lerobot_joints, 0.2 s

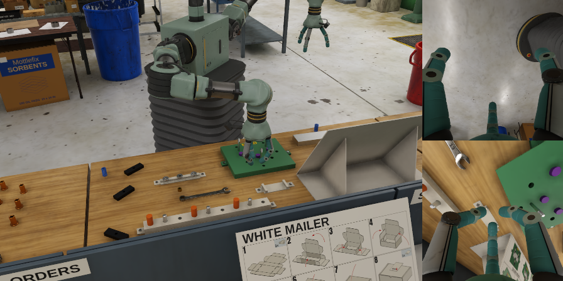R joints 103 60 -109 96 -114 97 108, 491 -381 100, 0 1 -100, 20 98 1, 25, tips 0 -21 146, 18 10 146, -18 10 147. L joints -10 120 5 106 -89 92 -100, 375 476 235, 0 0 -100, 0 -100 0, 142, tips 0 82 147, 71 -41 147, -71 -41 147. Torso joints 368. Base. Camera 916 -1309 788, -46 72 -52, 85 52 -3
{"right_j1.pos": 102.8, "right_j2.pos": 59.6, "right_j3.pos": -109.5, "right_j4.pos": 96.5, "right_j5.pos": -113.5, "right_j6.pos": 96.8, "right_j7.pos": 107.6, "right_grip.pos": 18, "right_thumb_x.pos": 0.0, "right_thumb_y.pos": -20.6, "right_thumb_z.pos": 146.4, "right_index_x.pos": 17.8, "right_index_y.pos": 10.4, "right_index_z.pos": 146.5, "right_middle_x.pos": -18.0, "right_middle_y.pos": 10.3, "right_middle_z.pos": 146.6, "left_j1.pos": -9.7, "left_j2.pos": 120.5, "left_j3.pos": 5.2, "left_j4.pos": 106.1, "left_j5.pos": -89.4, "left_j6.pos": 91.6, "left_j7.pos": -100.3, "left_grip.pos": 100, "left_thumb_x.pos": 0.0, "left_thumb_y.pos": 82.0, "left_thumb_z.pos": 146.6, "left_index_x.pos": 71.1, "left_index_y.pos": -41.0, "left_index_z.pos": 146.5, "left_middle_x.pos": -71.1, "left_middle_y.pos": -41.0, "left_middle_z.pos": 146.5, "t1.pos": 367.8, "forward.pos": 0.0, "left.pos": 0.0, "turn_left.pos": 0.0}

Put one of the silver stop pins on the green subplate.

{"right_j1.pos": 102.2, "right_j2.pos": 59.9, "right_j3.pos": -110.7, "right_j4.pos": 83.1, "right_j5.pos": -112.1, "right_j6.pos": 97.1, "right_j7.pos": 95.3, "right_grip.pos": 18, "right_thumb_x.pos": 0.0, "right_thumb_y.pos": -20.7, "right_thumb_z.pos": 146.4, "right_index_x.pos": 18.0, "right_index_y.pos": 10.4, "right_index_z.pos": 146.4, "right_middle_x.pos": -18.1, "right_middle_y.pos": 10.5, "right_middle_z.pos": 146.5, "left_j1.pos": -9.8, "left_j2.pos": 120.5, "left_j3.pos": 5.2, "left_j4.pos": 106.1, "left_j5.pos": -89.4, "left_j6.pos": 91.6, "left_j7.pos": -100.3, "left_grip.pos": 100, "left_thumb_x.pos": 0.0, "left_thumb_y.pos": 82.0, "left_thumb_z.pos": 146.6, "left_index_x.pos": 71.1, "left_index_y.pos": -41.0, "left_index_z.pos": 146.5, "left_middle_x.pos": -71.1, "left_middle_y.pos": -41.0, "left_middle_z.pos": 146.5, "t1.pos": 367.8, "forward.pos": -0.1, "left.pos": 0.1, "turn_left.pos": 0.0}
